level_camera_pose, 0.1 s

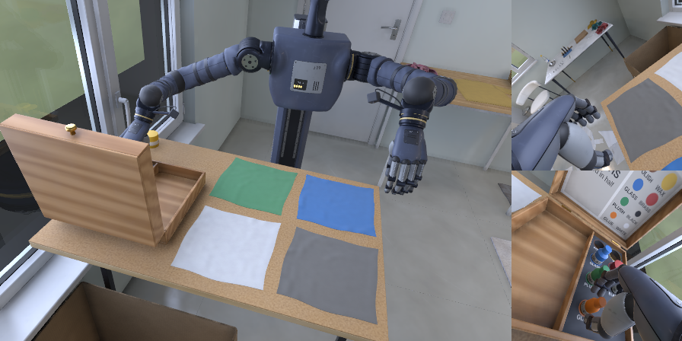R -325 680 951, -1 100 0, -41 0 -91, 36, tips 15 22 124, 24 72 125, 7 72 125, -10 40 66, -21 39 59. L 380 486 685, 0 100 0, 25 0 97, 56, tips 15 -12 124, 21 -82 126, 4 -82 125, -12 -83 122, -28 -85 109. Base. Camera 1569, 5 58 81, 100 -9 0
R419670488499600500459500409036t500500500i500500500m500500500r500500500l500500500 L595621421500600500525500597056t500500500i500500500m500500500r500500500l500500500 B500500500

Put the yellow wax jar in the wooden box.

R419664488500600500459500409035t500499500i500500499l500499500 Lt500501500l500499500
